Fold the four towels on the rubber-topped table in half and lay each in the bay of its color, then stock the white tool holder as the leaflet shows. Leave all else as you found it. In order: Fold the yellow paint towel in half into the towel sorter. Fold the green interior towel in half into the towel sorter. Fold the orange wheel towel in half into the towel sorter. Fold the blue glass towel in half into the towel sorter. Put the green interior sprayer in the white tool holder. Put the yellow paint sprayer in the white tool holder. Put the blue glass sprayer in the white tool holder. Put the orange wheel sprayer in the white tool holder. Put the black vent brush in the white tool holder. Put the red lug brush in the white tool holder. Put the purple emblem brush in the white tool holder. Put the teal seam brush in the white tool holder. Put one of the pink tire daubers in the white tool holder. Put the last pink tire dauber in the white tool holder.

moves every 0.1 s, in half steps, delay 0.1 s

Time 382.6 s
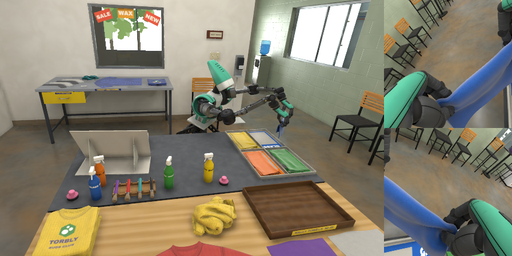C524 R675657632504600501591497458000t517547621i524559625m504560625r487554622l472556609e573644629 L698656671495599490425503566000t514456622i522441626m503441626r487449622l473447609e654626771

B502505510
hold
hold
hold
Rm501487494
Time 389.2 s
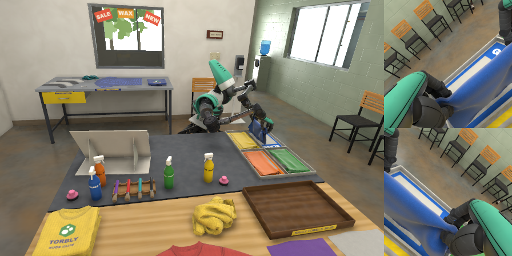C524 R641669624501600507594497533000t519547621i524560626m504559625r487554622l473555609e543656618 L632668669504600494400503497000t512456622i522441626m504441627r487449622l473448609e639614750

R502516504 L502516504499500503500
R503516503501500502500 L503516503
R504514500 L503514503501500502500
R505512502499500503500 L505512502500500504500
R508510503498498505500 L508510503498500505500
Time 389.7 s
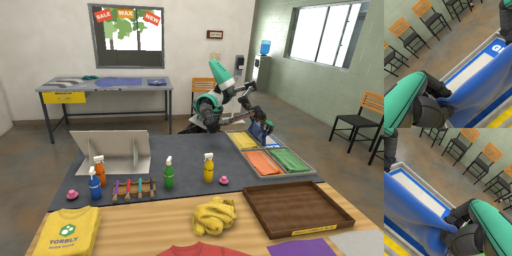C524 R642673625499600507595498533000t519546621i524560626m504559625r487554622l473555609e543657619 L633672670502600494400502497000t512456622i522441626m504441627r487449622l473448609e640616751

R511508504497498508500 L511508504497500508500
R513508505498500510500 L513508505498500510500
R515508504496500511500 L513508505498500510500
R515508504496500511500r500499500 L514510502496500511500
R515508504498500510500 L515510504498500510500
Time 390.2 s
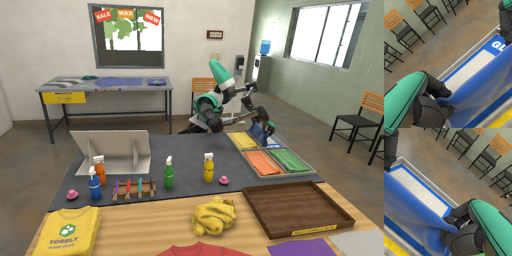C524 R645676626491599505594507533000t519546621i524560626m504559625r487553622l473555609e549657620 L636675670494599492400493498000t512456622i522441626m504441627r487449622l473448609e644619754

R515510504498500510500 L516510506498500510500
R517508503498500510500 L516508506498500510500
R518510505498500510500 L518510505497500508500e508502512
R518510505497500508500t503533479e526492508 L520510504497500508500e509506514
R518510505497500508500e526490508 L518510505498500510500
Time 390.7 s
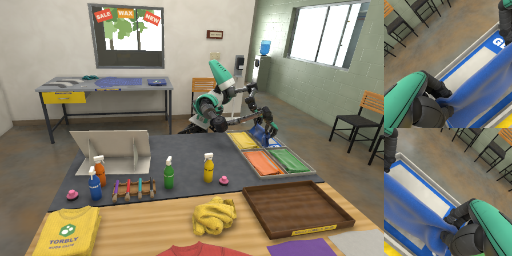C524 R649679626482598504593516533000t519546621i524559626m504559625r487553622l473555609e558656622 L641678671485598490401485498000t512456622i522442626m504441627r487449622l473448609e647621757

R520512504498498510500 L518512505498500510500
R520516504498498510500i495475489 L520514506498500510500
R520514506498500510500 L520514506499500512500
R519514507496500511500 L518514505497500512500
R520514504496500511500 L518514505496500511500
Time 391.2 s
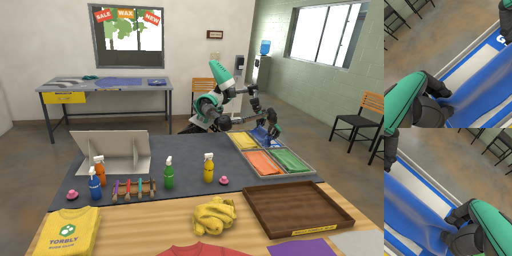C524 R654683627472596502591525533000t518546622i523560626m504558625r487553622l473555609e566655625 L646681672475596489403475498000t512456622i522442626m504441627r487449622l473448609e650625761

R518516505498500510500i497474488 L518516505497500508500
R518516505497500508500 L518516505499500507500
R515514504497500508500 L518514505499500507500
R515512504499500507500 L516512506499498507500
R515512504498500505500 L515512504499500507500
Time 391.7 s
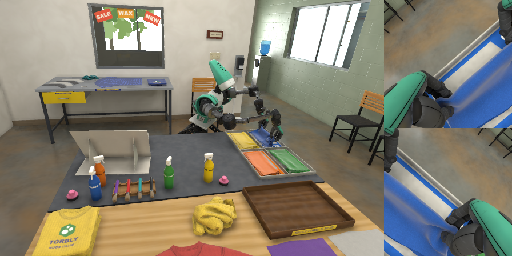C524 R658687628464593500588534532000t517546622i521560626m504558624r487553622l473555609e575654629 L650685673467594487406467499000t512456622i522442626m504441627r487449622l473448609e653630764

R515512504498500505500 L512512503498500505500
R512510503498500505500 L512512503498500505500
R511510504 L511510504500500504500
R510510502497500503500 L511508504500500504500
R510510502498500505500 L510508502498500505500
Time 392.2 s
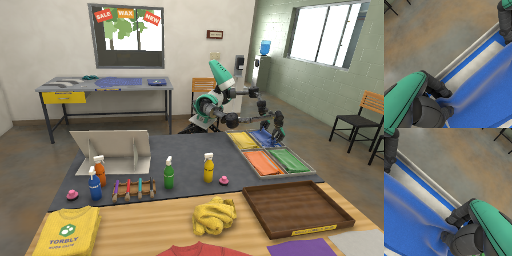C524 R662690629460592500587538532000t517546622i521560626m504558624r487553622l473555609e580653633 L654688673463592486407462499000t512457622i522442626m504441627r487449622l473448609e654633766

R510508502500498504500 L510508502
R508506503500498504500 L508508503499500503500
R508504503499500503500 L508506503499500503500
R505504502 L505504502499500503500
R503502501498500501500 L503502501
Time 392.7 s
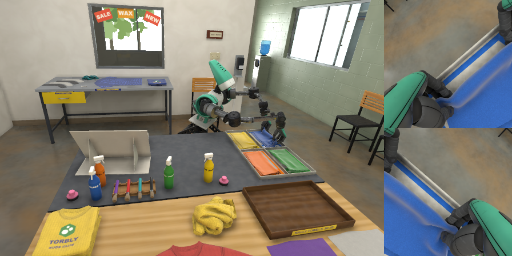C524 R664692629457590499585541532000t517546622i521560626m504558624r487553622l473555609e585652637 L656691674460590485409459500000t512457622i522442626m504441627r487449622l473448609e655635767

hold
R500500500
hold
hold
R500498500501500502500 Lt509464478
